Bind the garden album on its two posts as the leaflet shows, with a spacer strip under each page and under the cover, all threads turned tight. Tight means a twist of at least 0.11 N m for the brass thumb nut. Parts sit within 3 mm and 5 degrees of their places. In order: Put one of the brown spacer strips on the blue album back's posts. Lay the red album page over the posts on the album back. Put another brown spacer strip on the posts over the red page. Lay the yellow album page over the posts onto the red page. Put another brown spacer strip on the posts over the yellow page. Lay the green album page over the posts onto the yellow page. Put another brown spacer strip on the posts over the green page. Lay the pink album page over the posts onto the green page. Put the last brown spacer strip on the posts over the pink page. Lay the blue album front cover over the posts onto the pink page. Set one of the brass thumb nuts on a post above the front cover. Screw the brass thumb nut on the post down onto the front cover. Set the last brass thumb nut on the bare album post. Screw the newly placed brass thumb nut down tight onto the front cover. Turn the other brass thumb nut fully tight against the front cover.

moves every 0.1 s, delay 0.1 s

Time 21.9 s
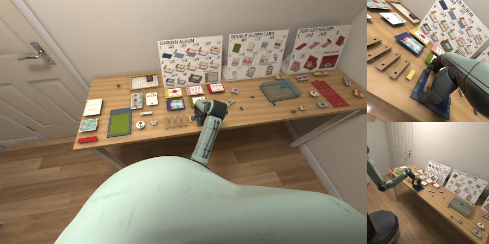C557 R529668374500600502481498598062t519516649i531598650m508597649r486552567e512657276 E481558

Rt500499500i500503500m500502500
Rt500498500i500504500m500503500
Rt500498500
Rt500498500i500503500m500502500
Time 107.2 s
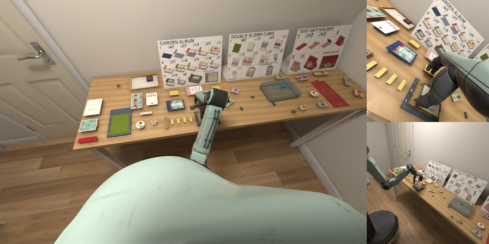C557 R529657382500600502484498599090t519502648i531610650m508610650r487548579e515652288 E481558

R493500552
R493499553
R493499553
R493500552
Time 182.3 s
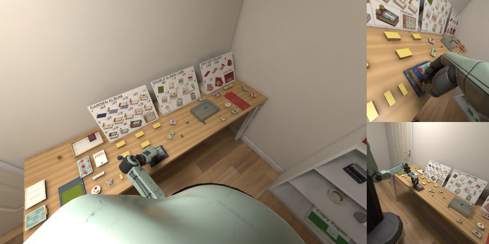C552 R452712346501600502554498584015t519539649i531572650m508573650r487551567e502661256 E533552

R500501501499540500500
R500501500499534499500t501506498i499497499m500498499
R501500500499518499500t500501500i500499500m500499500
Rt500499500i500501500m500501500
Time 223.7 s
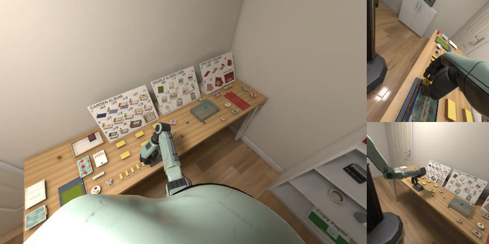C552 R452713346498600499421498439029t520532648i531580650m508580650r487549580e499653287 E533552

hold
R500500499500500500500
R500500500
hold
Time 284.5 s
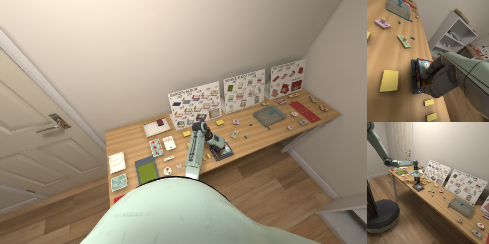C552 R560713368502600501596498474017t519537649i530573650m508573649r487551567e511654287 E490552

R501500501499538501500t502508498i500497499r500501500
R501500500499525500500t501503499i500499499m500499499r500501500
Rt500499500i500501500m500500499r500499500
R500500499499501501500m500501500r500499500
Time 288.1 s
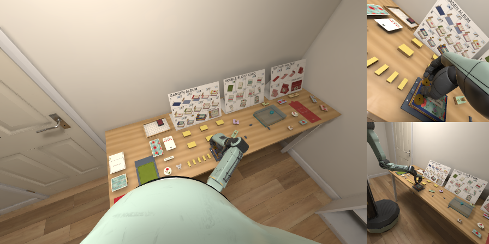C552 R560713368500600503452498588028t519532649i531580650m508579650r487548580e525656276 E490552

R501500500499458500500
R500500500499460500500
R500499500499463500500
R499499500499477500500
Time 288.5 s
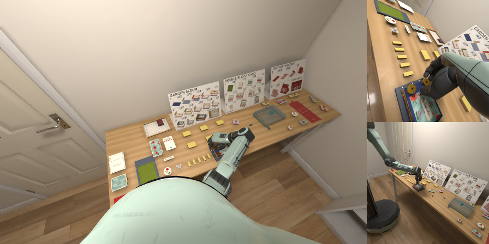C552 R560713368499600502409498542028t520532649i531580650m508579650r487548580e538645292 E490552

R499499500499492500500
hold
R500500500499500500500
hold
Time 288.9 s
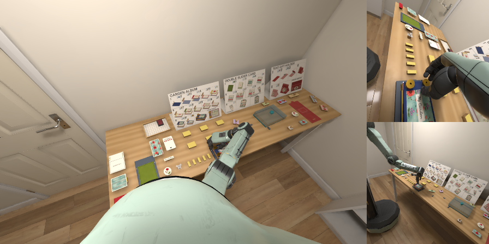C552 R560713368498600501403498523028t520532649i531580650m508579650r487548580e541640298 E490552

hold
R500500500
hold
Rt500504500i500498500m500496500
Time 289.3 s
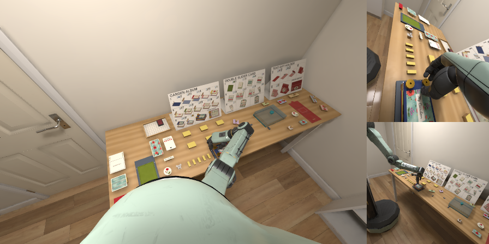C552 R560713368498600500403498523028t520532649i531580650m508579650r487548580e541639299 E490552

Rt500506500i500496500m500495500
Ri500496500m500494500
Rt500502500i500496500m500496500
Rt500499500i500496500
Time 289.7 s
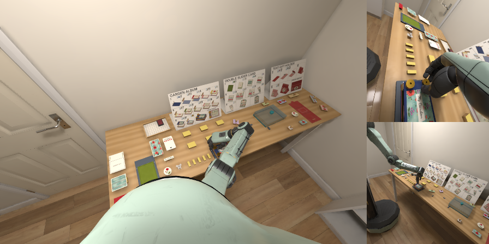C552 R560713368498600500403498523020t520537649i531576650m508575650r487548580e541639299 E490552

Rt500504499i500499500m500498499
Rt500509498i500499499m500497498r500501497
Rt501511497i500499499m500496498r500500496
R500500499500507500500t500508498m500497498
R500499499500521500500i499498499m500496498r500500497
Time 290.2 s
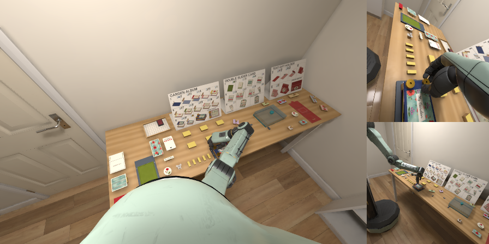C552 R560713368498600500403498523016t520538649i531574649m508573650r487549577e541639299 E490552

R499499499500532500500i499497499r500500497
R499499500500538500500t501508498m500495499r500500497
R499499500501540500500t502509498i500496500r500501497
R500499500501540500500t502510497i500496499r500501497
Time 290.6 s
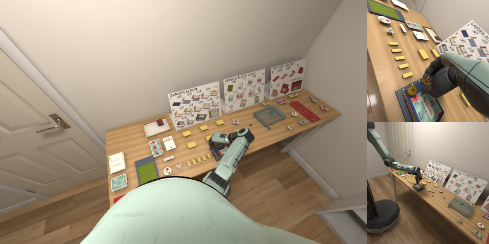C552 R560713368498600500422499562016t519539648i530574649m508573650r487548573e534649287 E490552

R500499500501539500500r500501497
R499499500501537499500m499495498r500501497
R499499500500535499500
R500499501500533499500
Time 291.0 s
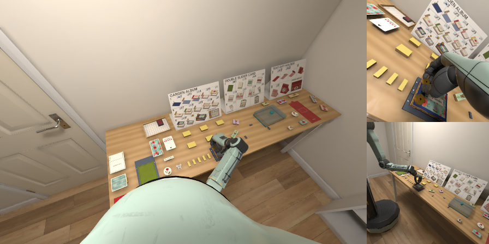C552 R560713368499600501470498595015t519539648i531574649m508573650r487550569e522657272 E490552

R500499501501531499500r500502499
R500499501501529499500
R500500501500528499500
R500499501500527499500
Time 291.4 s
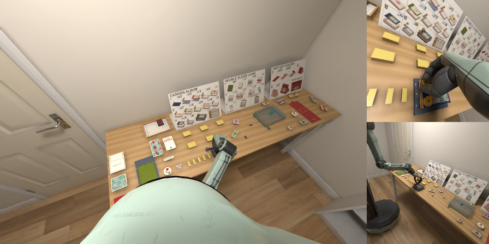C552 R560713368500600502518498598015t519539648i531574649m508572650r487552568e513660264 E490552

R499499501500526499500
R500499501500526499500
R500500501500526500500
R500500501500527500500
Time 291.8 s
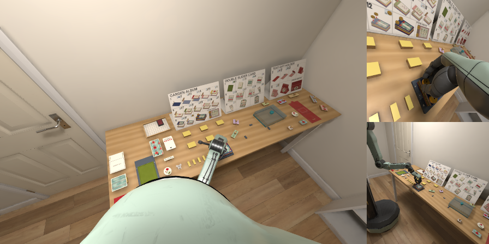C552 R560713368501600501556498583015t519539648i531574649m508572650r487552568e509661262 E490552

R500500501500528499500
R500499501499529499500
R500499501499530500500
R501500501499533500500
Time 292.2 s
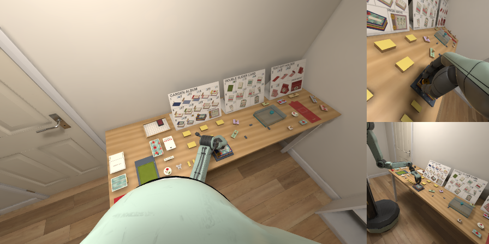C552 R560713368501600501586498551015t519539648i531574649m508572650r487552568e509660266 E490552

R501500501499535499500
R501499501499537499500
R501499501499538500500
R501499501499539500500
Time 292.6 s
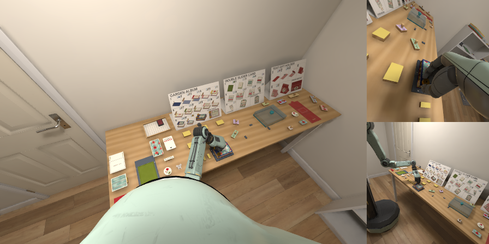C552 R560713368502600501600498500015t519539648i531573649m508572650r487552568e510657279 E490552

R501500501499540500500
R501500501499540501500
R501500500499536501500t502507499i499498500m500497499
R501499500498521500500t501502500i500499500m500499500
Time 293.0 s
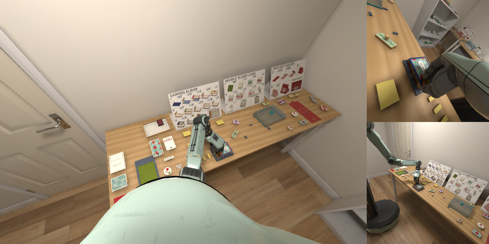C552 R560713368502600500582499443015t519539648i531573649m508572650r487552568e513648298 E490552

Rt501500500i500501500m500501500
R501499499499501501500t500500499
Rt500500499i500502500m500501500
Rt501500500m500502500
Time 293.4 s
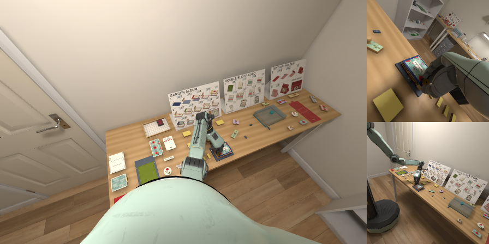C552 R560713368502600499570498429018t519536649i531574649m508573650r487552568e516644305 E490552

Rt501498500i500504500m500504500
Rt501497500i500503500
R500500500t500497500i500501500
Ri500501500m500503500r500499503
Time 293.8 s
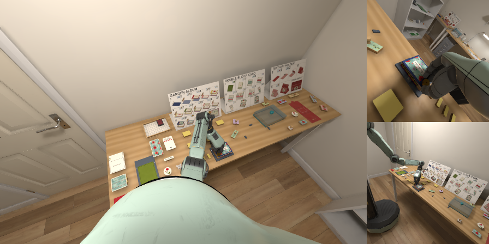C552 R560713368501600498570498429023t519534648i531577649m508576650r487552568e516643305 E490552

R500500500500496500500r500498506
R500500500501481500500i500502500r500499506
R499500500501466500500r500499506
R499500499500460500500i500501501r500499505
